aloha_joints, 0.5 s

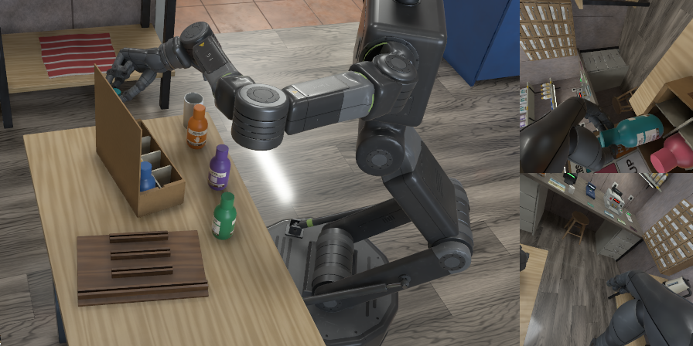R joints 118 19 -79 86 -102 96 -115, 517 -31 382, 0 0 -100, 100 0 0, 96, tips 15 -12 123, 21 106 124, 4 106 125, -13 107 122, -28 104 102. L joints 100 46 -102 109 33 -70 17, 589 245 177, 47 65 -59, -76 64 9, 21, tips 15 -28 124, 24 -65 125, 6 -65 125, -10 -43 56, -22 -42 51. Torso joints 274. Base. Camera 238 1414 1117, 1 -73 -68, -98 -14 14
[1.750, 0.810, -1.783, 1.911, 0.580, -1.222, 0.295, 0.22, 0.015, -0.028, 0.124, 0.024, -0.065, 0.125, 0.006, -0.065, 0.125, -0.010, -0.043, 0.056, -0.022, -0.042, 0.051, 2.056, 0.332, -1.373, 1.498, -1.786, 1.682, -2.009, 1.00, 0.015, -0.012, 0.123, 0.021, 0.106, 0.124, 0.004, 0.106, 0.125, -0.013, 0.107, 0.122, -0.028, 0.104, 0.102, 0.274, 0.000, 0.000, 0.000]

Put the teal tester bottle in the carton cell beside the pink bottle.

[1.710, 0.811, -1.780, 1.895, 0.544, -1.194, 0.333, 0.07, 0.015, -0.044, 0.120, 0.023, -0.059, 0.123, 0.006, -0.057, 0.122, -0.010, -0.042, 0.056, -0.022, -0.042, 0.051, 2.056, 0.331, -1.373, 1.498, -1.786, 1.682, -2.008, 1.00, 0.015, -0.012, 0.123, 0.021, 0.106, 0.124, 0.004, 0.106, 0.125, -0.013, 0.107, 0.122, -0.028, 0.104, 0.102, 0.274, 0.000, 0.000, 0.000]
